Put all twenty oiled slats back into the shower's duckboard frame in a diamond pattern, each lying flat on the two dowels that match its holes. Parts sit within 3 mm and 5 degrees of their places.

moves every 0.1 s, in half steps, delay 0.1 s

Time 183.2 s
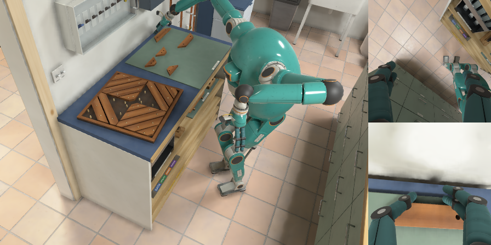C545 R465791763447580526532490594050t500466645i512533647m488533647e551700722 L566745474499600500473500596126t500575645i512426647m488426647e640674468

R502512499
R509508497
R519504493499500498500
R531500486497500493500
R542500480494500485500
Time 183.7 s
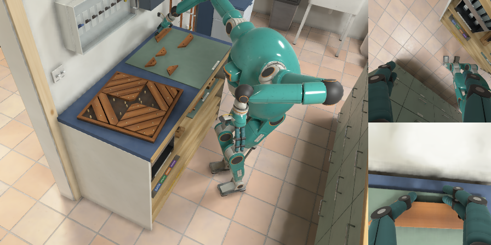C545 R469793762448582526532490594050t500466645i512533647m488533647e552698722 L566745474499600500473500596126t500575645i512426647m488426647e640674468

R547500478490500480500
R549500476489500476500
R549500476489498476500
R549498477489498476500
R549498477488500474500
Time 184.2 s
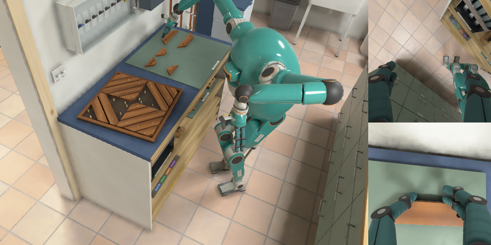C545 R482793755466592517529493595050t500466645i512533647m488533647e553691720 L566745474499600500473500596126t500575645i512426647m488426647e640674468

R547500476489500476500
R540500481490498480500
R531502486493498486500
R514500493497500491500
hold
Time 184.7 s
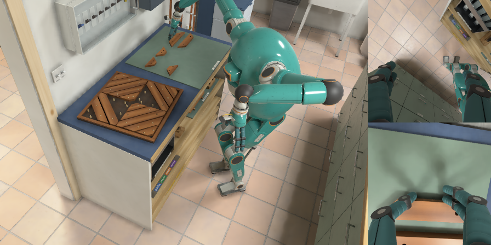C545 R492793751481598510528495596050t500466645i512533647m488533647e554688719 L566745474499600500473500596126t500575645i512426647m488426647e640674468

R500500500
hold
R501496502
R500478500
R502460499500498500500
R504458499499480498500
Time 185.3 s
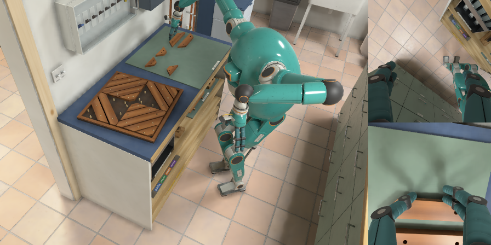C545 R492790751481598511528495596050t500466645i512533647m488533647e555685718 L566745474499600500473500596126t500575645i512426647m488426647e640674468

R507468497498462494500
R511480496497450493500
R513488495497446493500
R513494495498444490500
R513496495500442489500
